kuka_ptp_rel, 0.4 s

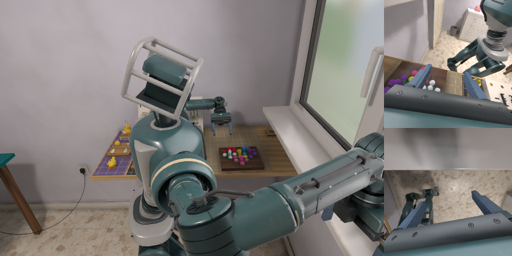R joints 4 121 8 97 123 -97 11, 353 -454 354, 0 0 -100, 0 -100 0, 110. L joints 2 77 -5 96 -41 93 -93, 336 332 172, -17 -87 -47, -98 20 0, 77. Torso joints 376. Base. Camera 7 -697 799, 14 87 -48, 98 -19 -6

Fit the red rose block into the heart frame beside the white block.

R: PTP_REL {A1 -0.19, A2 0.18, A3 0.19, A4 -0.22, A5 0.15, A6 -0.08, A7 -0.08}
L: PTP_REL {A1 -20.17, A2 -0.76, A3 22.36, A4 6.89, A5 0.67, A6 -0.20, A7 4.01}
L: GRIP(110.0)
SET_torso({t1 -1.3})
